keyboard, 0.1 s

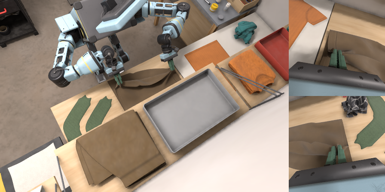R -43 1117 512, 35 75 -56, -85 -1 -53, 8. L 315 1140 646, 39 66 -64, -85 -1 -53, 3. Base. Camera 1988, 10 93 35, 99 -10 0

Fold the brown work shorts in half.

R> a6 f11 w10 x4 L> a2 f7 w4 k1 l1 x1
